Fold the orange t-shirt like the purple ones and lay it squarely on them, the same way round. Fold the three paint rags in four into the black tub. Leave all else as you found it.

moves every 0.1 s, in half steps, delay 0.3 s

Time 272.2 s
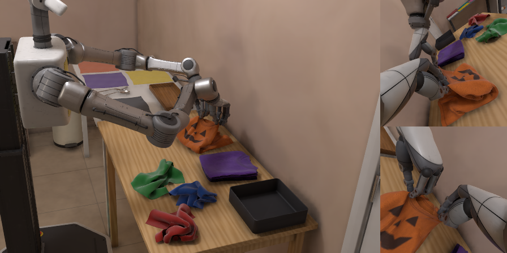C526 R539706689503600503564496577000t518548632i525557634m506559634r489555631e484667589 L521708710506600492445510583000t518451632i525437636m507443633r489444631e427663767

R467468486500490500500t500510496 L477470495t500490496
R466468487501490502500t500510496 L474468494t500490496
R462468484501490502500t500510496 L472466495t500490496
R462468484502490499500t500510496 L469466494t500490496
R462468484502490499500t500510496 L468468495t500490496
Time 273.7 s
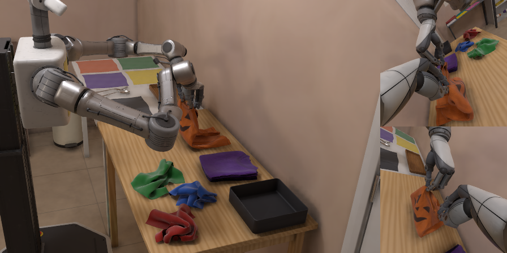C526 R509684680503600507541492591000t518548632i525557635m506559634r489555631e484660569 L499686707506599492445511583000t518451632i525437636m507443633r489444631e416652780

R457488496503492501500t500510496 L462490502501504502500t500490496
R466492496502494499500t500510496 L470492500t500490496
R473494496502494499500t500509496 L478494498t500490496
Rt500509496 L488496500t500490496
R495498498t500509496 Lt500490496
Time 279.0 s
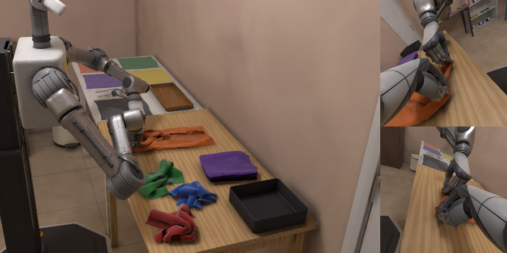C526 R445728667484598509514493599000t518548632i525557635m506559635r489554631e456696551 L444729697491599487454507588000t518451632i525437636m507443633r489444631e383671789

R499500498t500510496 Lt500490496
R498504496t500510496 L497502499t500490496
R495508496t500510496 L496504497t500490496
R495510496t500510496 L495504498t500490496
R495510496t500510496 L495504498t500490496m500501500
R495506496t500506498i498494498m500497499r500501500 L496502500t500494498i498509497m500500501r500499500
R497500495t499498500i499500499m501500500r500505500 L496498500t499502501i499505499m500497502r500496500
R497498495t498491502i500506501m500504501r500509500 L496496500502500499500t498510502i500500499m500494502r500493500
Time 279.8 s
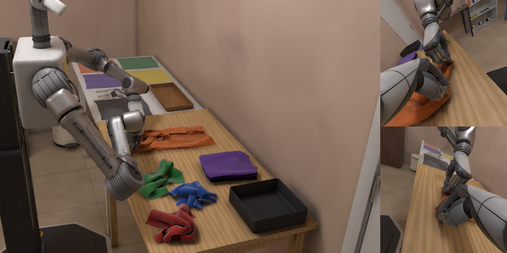C526 R445730666484598509515493599000t518548632i525557635m506559635r489554631e455697550 L444730697491599487454507588000t518451632i525437636m507443633r489444631e382671789

R496498493501500497500i500503500m500502500r500506500 L496498500i500501499m500496501r500496500
R496496493t498490502i500506501m500505501r500506500 L494496501501500497500t498510501i500496500m500495500r500495500
R496496493499500498500t499496501i500502500m500502500r500502500 L494496501t499503500i500498500m500499500r500498500
R496496493498500496500t499496500i500505500m500504500r500504500 L495496503501498497500t499504500i500496500m500496500r500495500
R497496490500500496500t500500499i500501500m500501500r500501500 L496494502503498496500t500501500i500498500m500498500r500498500
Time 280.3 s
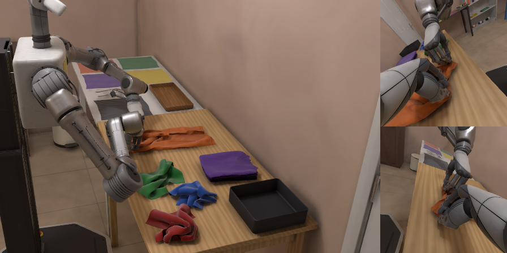C526 R444731665485598509514493599005t517540634i525561635m507562635r489562631e454698549 L443730698492599488454507589006t517460634i525438635m507438635r489438631e382671790

R502492487500500496500t500497500i500504500m500503500r500504500 L496490505t499505500i500495500m500495500r500495500
R508488485500500496500t500499500i500501500m500501500r500502500 L494486510503498496500t500502500i500498500m500498500r500498500
R512478480500500496500t499495500i500504500m500504500r500505500 L493480517502496495500t499504500i500496500m500496500r500496500
R518472474502500495500t500499500i500501500m500501500r500501500 L491474521500496496500t500502500i500498500m500498500r500498500
R519472476502500495500t499496500i500504500m500504500r500504500 L492474518501494497500t499505500i500495500m500495500r500495500
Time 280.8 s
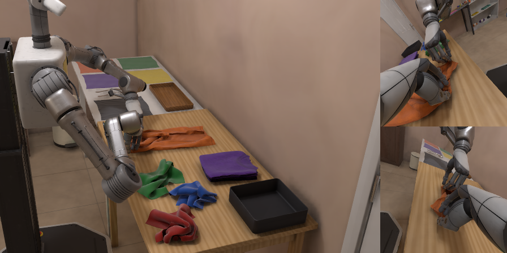C526 R445729663488599509514493599015t516535634i525567635m507566635r489567631e453697547 L442728699495599489453507588017t516466634i525432635m507433635r489432631e380669791

R516474484500500496500t499495500i500505500m500505500r500504500e557412480 L493478517501494497500
R516476484r500504500e601338484 L495480516501496497500
R518474479501502497500t500499500i500501500m500501500r500501500e597310490 L494480519501496497500t500502500m500498500r500499500
R525466470500502496500t500499500i500501500m500502500r500502500e574306498 L493470524501494497500i500499500r500499500
R531456465500500496500t500498500i500502500e547314499 L488460529502490495500t500502500i500498500r500498500
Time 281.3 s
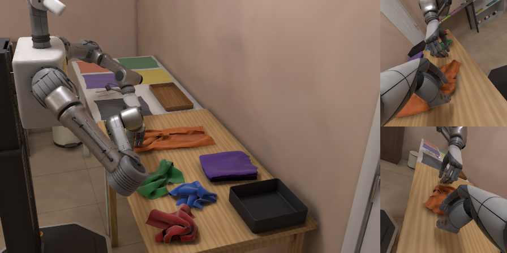C526 R450723658493599509514492599027t515529634i525572635m507572635r489573631e459686542 L440722704499599490449508586028t515472634i525427635m507427635r489426631e374663794

R533452464502500495500r500502500e522336495 L488460532502490495500r500499500
R531454465m500501500e503370489 L489462531502492495500m500499500r500499500
R528460469501500497500t500499500i500501500m500501500r500501500e492402486 L493466529501492497500
R527464474500500496500e489422488 L495470523501492497500
R521470480e489442492 L496476518501494497500
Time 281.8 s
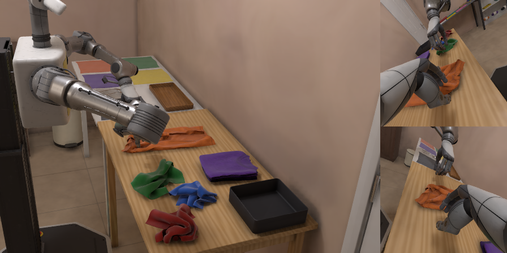C526 R458712650499599510515490598032t515527634i525575635m507575635r489575631e476639540 L438713712504600491443510582032t515474634i525425635m507425635r489424631e366653797

R512480484499500498500e492460493 L495482512501496497500
R505490493 L496490505
hold
R499500498
hold
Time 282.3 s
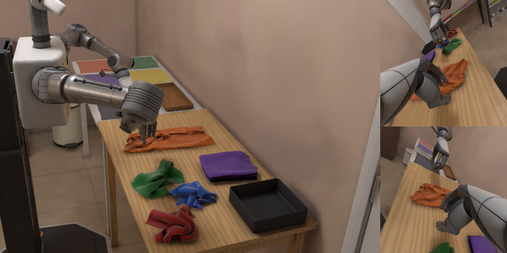C526 R464705644502599511514489598033t515526634i525576635m507575635r489576631e473620536 L438707718507599492439511579033t515474634i525425635m507425635r489424631e359643799

B499501500
B492507498
B480517496
B469526494
B463531493
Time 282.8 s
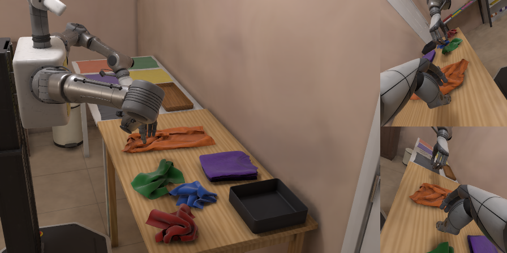C526 R463705644501599511514489598033t515526634i525576635m507575635r489576631e472619536 L437707718507599492439511579033t515474634i525425635m507425635r489424631e358643799

B464531493
B470526494
B480517495
L509500495
hold
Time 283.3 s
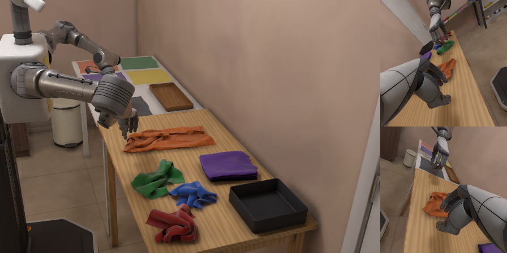C526 R442704652502599510517489598033t515526634i525576635m507575635r489576631e451619542 L417707726507599491441511580033t515474634i525425635m507425635r489424631e343643807

hold
hold
hold
R496498500 L496498500
R499500498 L504494491496500497500
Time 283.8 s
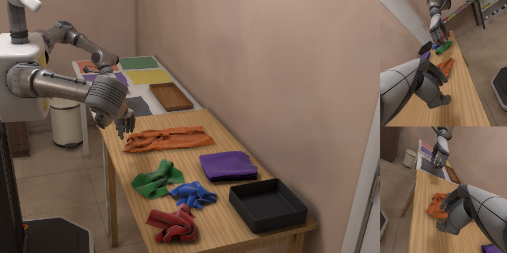C526 R440705652501599511517489598033t515526634i525576635m507575635r489576631e445619544 L416707727506599492442510581033t515474634i525425635m507425635r489424631e339643810

L513488477491502496500
L521478463482502492500e515516499
L531466453473502488500e521518497
L546454446465500482500e527530495
L561444444461494478500e530538493
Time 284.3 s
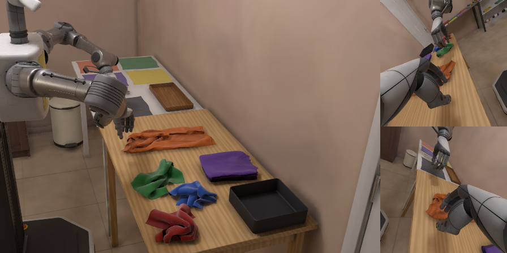C526 R439705653502599510517489598033t515526634i525576635m507575635r489576631e445619544 L417705724509599486443516580033t515474634i525425635m507425635r489424631e339645810

L578436446458488473500e537546489
L591432455459480470500e541550487
L605432468460472469500e548560479
L613436482466462471500e549572473
L614450497474454478500e551578468
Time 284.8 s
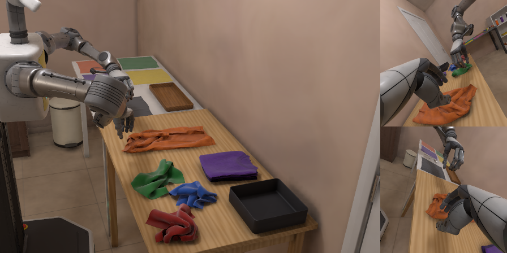C526 R439705653502599510517489598033t515526634i525576635m507575635r489576631e445619544 L435690709528585456446552566033t515474634i525425635m507425635r489424631e347651809

L608466510482450485500e550582462
L594494517495450496500e548586454
L572524515507454510500e546590443
L546556505516464525500e543588438
L518580490525478537500e540582435
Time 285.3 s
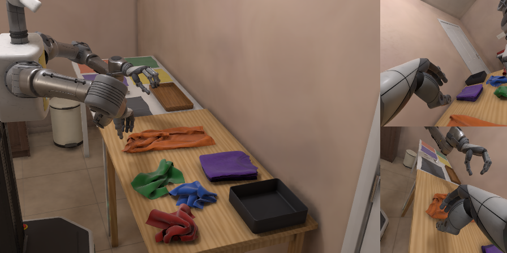C526 R439705653502599510517489598033t515526634i525576635m507576635r489576631e445619544 L466676707560566455440574530033t515474634i525425635m507425635r489424631e361667802

L489592472531494545500e539574433
L463594457535510547500e535566435
L441586446534526545500e532556437
L430572442530536543500e527546442
L426554444526540536500e526536447
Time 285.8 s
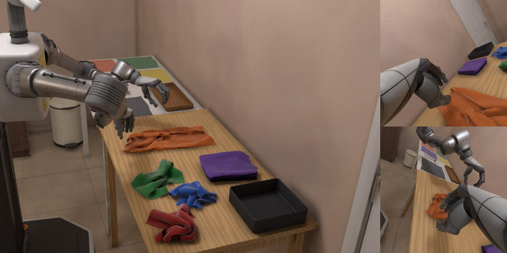C526 R439705653502599510517489598033t515526634i525576635m507576635r489576631e445619544 L472696706543588481416547529033t515474634i525425635m507425635r489424631e371688787

L429540452521542530500e521530455
L438526461515540524500e518522463
L450516470511532517500e516514471
L467508481507522512500e512508480
L483502493e506504490
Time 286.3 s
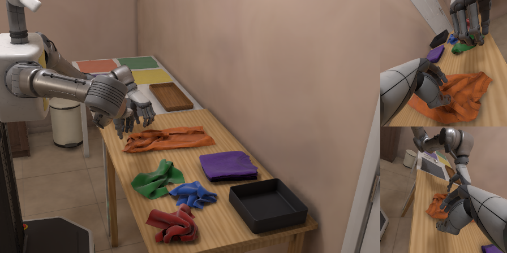C526 R439705652502599511517489598033t515526634i525576635m507576635r489576631e445619544 L453714692507600496424508565033t515474634i525425635m507425635r489424631e377701772

L495500498501502502500
hold
L498498501
hold
hold
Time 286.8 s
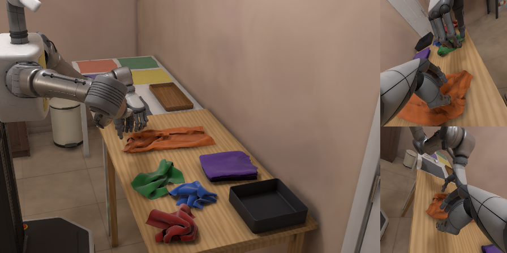C526 R439705652502599511517489598033t515526634i525576635m507576635r489576631e445619544 L447716689500600500433500575033t515474634i525425635m507425635r489424631e379704767

L498502501
L498508501
L497514499
L497516499
L496518500
L496520500t500499500m500501500r500501500
L497522499t500497499
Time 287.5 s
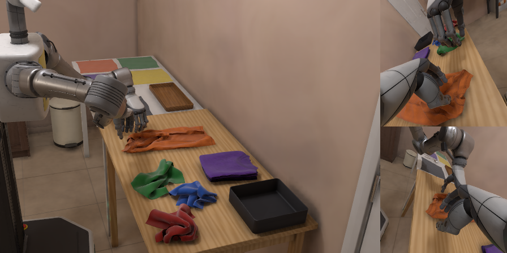C526 R439705652502599511517489598033t515526634i525576635m507575635r489576631e445619544 L447717689500600500433500574033t515474634i525425635m507425635r489424631e378705767

L497524499t501492499i500503500m500501500
L496526500t500501500i500499500m500499500
L496524500t500497500i500501500m500501500
L496522500t499503501
L497520499
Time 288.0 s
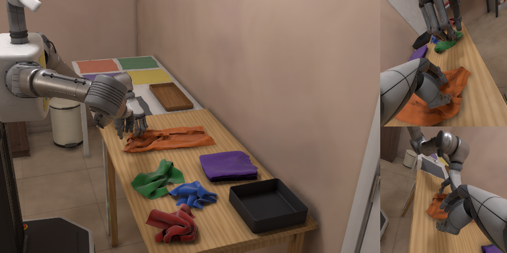C526 R439705652502599511517489598033t515526634i525576635m507576635r489576631e445619544 L446724689500600500433500574029t515470633i525425635m507425635r489425631e375707766

L497518499
L498516501r500501500
L498512501
L497508499
hold
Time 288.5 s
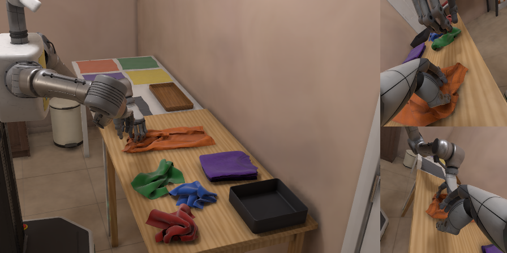C526 R439705652502599511517489598033t515526634i525576635m507575635r489576631e445619544 L446730689500600500433500574029t515472634i525426635m507426635r489425631e372709766

hold
hold
Lt500498500i500502501m500502501r500502500
Lt501493499i500502500m500501500r500505500
Lt501486497i499506499m500503499r500505500
Lt501485496i499507498m500504498r500504500
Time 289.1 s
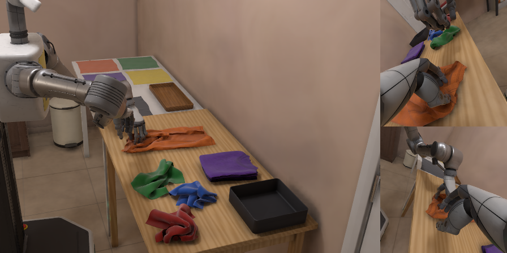C526 R439705652502599511517489598033t515526634i525576635m507575635r489576631e445619544 L446732689500600500433500574029t515472634i525426635m507426635r489426631e371710765

Lt501487496i499507498m500504499r500503500
Lt500493498m500504500
Lt499495499i500503500r500502500
Lt499497500i500503500m500503500r500502500
L500498500t499497499i500503499m500503499r500503500
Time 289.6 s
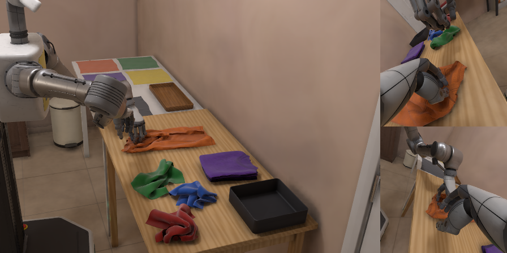C526 R439705652502599511517489598033t515526634i525576635m507576635r489576631e445619544 L446732689500600500433500574004t518454630i524435633m507432634r489433631e371710765

Lt499497499i500503499m500503499r500503500
Lt499496499i500503500m500503500r500503500
L497500499t499497499i500503500
Lt499496499i500504499
L499498498t499496499i500505499m500502500r500502500
L500498500t499495499
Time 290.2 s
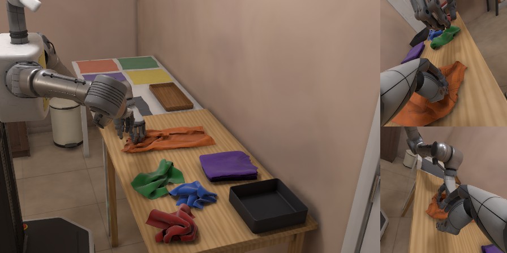C526 R439705652502599511517489598033t515526634i525576635m507576635r489576631e445619544 L446732688500600500433500574000t519450630i524438634m507437634r489437631e371710765

Lt499495498m500502499r500502500
Lt500494498i499505498m500502499r500502500
Lt500494498i499506498
L499498498t500494498
Lt500494498r500501500
Lt500494498
Lt500494498m500501500
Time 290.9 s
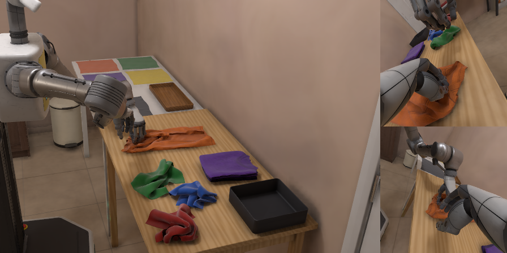C526 R439705652502599511517489598033t515526634i525576635m507575635r489576631e445619544 L446732688500600500433500574000t519450631i525439634m507440633r489441631e371710765

Lt498509503i500498501m500497502r500502500
Lt499506503i500502501m500501502r500505500
Lt499504503m500502502r500505500
Lt500499501i500505500m500504500r500505500
Lt501496500i500505500m500505500
Lt501495500i500505500m500505500
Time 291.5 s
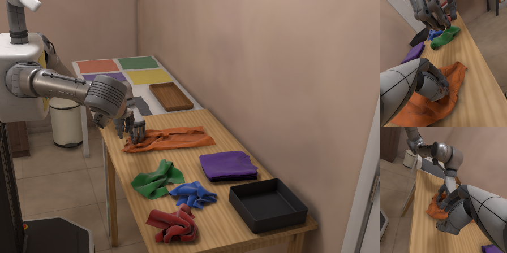C526 R439705652502599511517489598033t515526634i525576635m507576635r489576631e445619544 L446732688500600500433500574000t518455634i525439635m507440635r489445632e371710765

L496496502i500506499m500505500
L495490503t501494498i499505498m500502499
L493484504497498499500t502486495i498509497m499504497
L493478504496498497500t502480493i497511496m499506497
L491478505496498497500t502480492i497512495
